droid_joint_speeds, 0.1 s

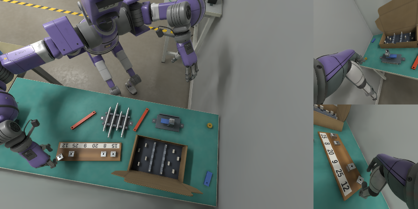R joints 91 97 -51 95 93 -56 2, 488 -523 68, 0 1 -100, 100 -4 0, 22, tips 17 21 107, 17 73 108, 6 43 75, -10 40 66. L joints 149 50 -73 112 83 -98 59, 516 169 248, 0 0 -100, -100 0 0, 96, tips 15 12 123, 21 -106 124, 4 -106 125, -13 -107 122. Torso joints 252. Base. Camera 726 -160 801, -23 24 -94, 57 82 7

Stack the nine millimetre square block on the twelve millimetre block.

[-0.13, 0.02, -0.17, 0.01, 0.01, 0.30, -0.02, 0.76, 0.000, 0.000, 0.000, 0.000, 0.000, 0.000, 0.000, 0.000, 0.000, 0.000, 0.000, 0.000, 0.00, 0.00, 0.00, 0.00, 0.00, 0.00, 0.00, 0.00, 0.000, 0.000, 0.000, 0.000, 0.000, 0.000, 0.000, 0.000, 0.000, 0.000, 0.000, 0.000, 0.000, 0.000, 0.000, 0.00]
